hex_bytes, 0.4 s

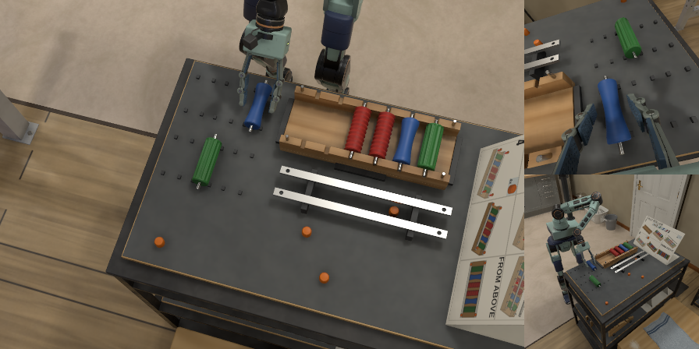R -92 1428 754, -18 78 -60, -96 0 28, 61. Camera 1485, -5 93 37, 100 6 0

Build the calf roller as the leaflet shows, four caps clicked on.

7E980D8187EA7F27F4D9B
